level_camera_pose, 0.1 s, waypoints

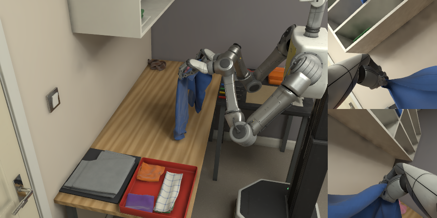R 192 810 1835, -57 73 38, -30 -61 73, 0, tips 17 40 135, 26 54 136, 5 54 137, -12 51 131. L 94 754 1539, -64 75 15, 73 66 -19, 0, tips 18 -46 135, 27 -56 136, 8 -54 135, -11 -51 132. Base. Camera 1195, 0 53 85, 100 0 0
R548703709443573538470439573000t500500500i500500500m500500500r500500500 L524688635436575515573566481000t500500500i500500500m500500500r500500500 B500500500

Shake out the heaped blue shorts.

R544705710440570538472437573000t507546474i491473485m500485491r500501500 L521692635432571518569571482000t506455472i491527486m498512493r500499500 B500499500
